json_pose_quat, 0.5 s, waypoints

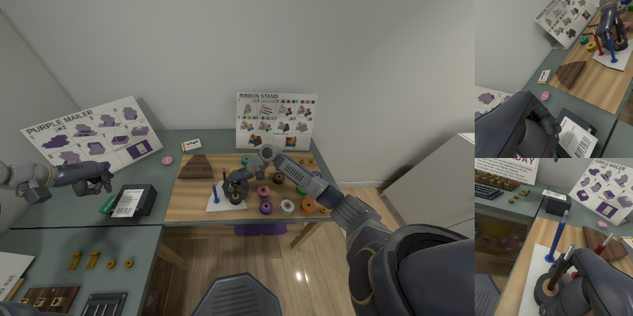R 443 -54 48, -34 12 -93, 35 94 0, 49, tips 15 14 124, 24 77 126, 7 77 126, -10 43 56, -22 42 51. L 433 350 211, 0 -1 -100, -82 57 -1, 0, tips 21 -44 80, 18 -48 124, 6 -44 75, -10 -40 66, -23 -38 59. Base. Camera 112 -11 641, 67 -10 -73, -15 -99 0
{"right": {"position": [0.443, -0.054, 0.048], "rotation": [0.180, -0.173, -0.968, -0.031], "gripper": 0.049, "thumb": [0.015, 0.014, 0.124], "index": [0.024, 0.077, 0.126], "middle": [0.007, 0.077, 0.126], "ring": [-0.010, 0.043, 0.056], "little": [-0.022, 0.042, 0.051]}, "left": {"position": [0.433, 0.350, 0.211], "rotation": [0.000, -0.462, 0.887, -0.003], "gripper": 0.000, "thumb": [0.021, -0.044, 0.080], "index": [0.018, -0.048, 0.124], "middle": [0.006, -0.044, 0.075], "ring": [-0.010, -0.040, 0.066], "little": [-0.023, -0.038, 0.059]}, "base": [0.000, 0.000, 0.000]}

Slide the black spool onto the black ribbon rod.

{"right": {"position": [0.443, -0.054, 0.099], "gripper": 0.062, "thumb": [0.015, 0.008, 0.124], "index": [0.024, 0.085, 0.125], "middle": [0.007, 0.086, 0.126], "ring": [-0.010, 0.043, 0.060], "little": [-0.021, 0.039, 0.054]}, "left": {"index": [0.018, -0.048, 0.125], "ring": [-0.010, -0.041, 0.066]}}
